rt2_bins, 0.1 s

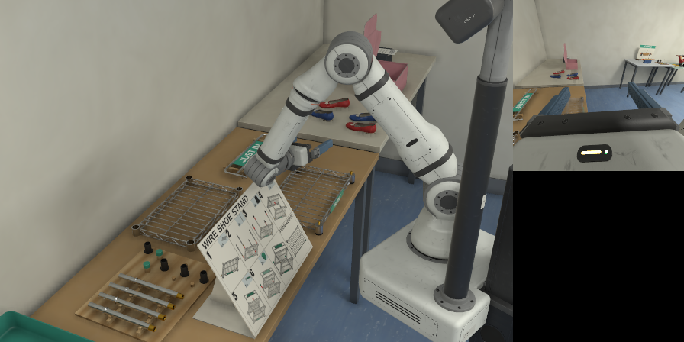R 472 42 394, 17 -98 -7, -97 -17 17, 110. Base. Camera -568 1140 1196, 65 -56 -51, -67 -74 -3

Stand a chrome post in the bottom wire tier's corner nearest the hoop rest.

0 128 128 128 128 128 130 0 128 127 140
